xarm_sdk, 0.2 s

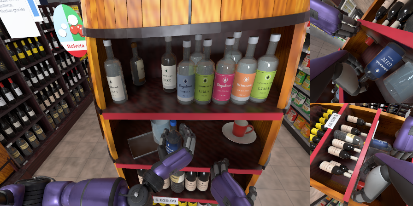R 552 -541 26, 71 -59 -38, 64 77 0, 106, tips 26 16 218, 37 148 220, 7 147 219, -22 149 213, -48 152 191. L 679 -247 212, 97 9 24, -9 100 0, 50, tips 26 -44 217, 36 -120 219, 7 -120 219, -22 -121 213, -48 -124 192. Camera 84 -260 779, 83 13 -54, 11 -99 -8
right.set_servo_cartesian([551.7, -540.8, 26.2, 179.2, 68.0, 139.6])
right.set_gripper_position(535)
right.move_thumb(26.0, 15.7, 217.8)
right.move_index(37.1, 147.8, 219.5)
right.move_middle(6.8, 147.5, 219.5)
right.move_ring(-21.9, 148.6, 212.6)
right.move_little(-48.1, 152.0, 191.0)
left.set_servo_cartesian([678.8, -247.1, 212.3, 0.2, 75.8, 5.3])
left.set_gripper_position(254)
left.move_thumb(25.9, -43.6, 217.2)
left.move_index(36.3, -119.9, 219.5)
left.move_middle(6.7, -119.8, 219.0)
left.move_ring(-22.0, -120.8, 212.6)
left.move_little(-48.0, -124.3, 191.5)

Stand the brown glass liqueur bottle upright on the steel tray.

right.set_servo_cartesian([551.7, -540.4, 26.2, 179.3, 68.0, 139.6])
right.move_thumb(26.0, 15.8, 217.8)
right.move_index(37.1, 147.9, 219.5)
right.move_middle(6.8, 147.6, 219.5)
right.move_ring(-21.8, 148.2, 212.6)
right.move_little(-48.0, 151.9, 191.0)
left.set_servo_cartesian([664.0, -244.3, 219.7, -0.3, 75.2, 0.8])
left.move_thumb(26.0, -43.4, 217.2)
left.move_index(36.3, -120.0, 219.5)
left.move_middle(6.7, -119.9, 219.0)
left.move_ring(-22.0, -120.9, 212.5)
left.move_little(-47.9, -124.6, 191.6)
